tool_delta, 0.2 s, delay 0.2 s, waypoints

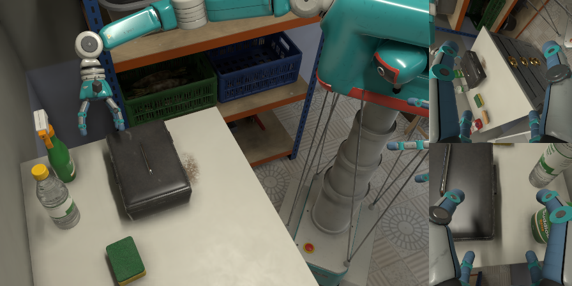R -299 778 686, 11 73 -68, -90 36 24, 116, tips 0 -65 123, 65 0 123, 0 65 123, -66 0 123. L 383 568 471, -52 67 53, 84 31 44, 126, tips 0 73 123, 73 0 123, 0 -73 123, -73 0 123. Camera 1781, 0 77 63, 100 0 0

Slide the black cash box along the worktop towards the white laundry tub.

R471478504494495495499t500500500i500500500m500500500r502500500 L501501500500500500500
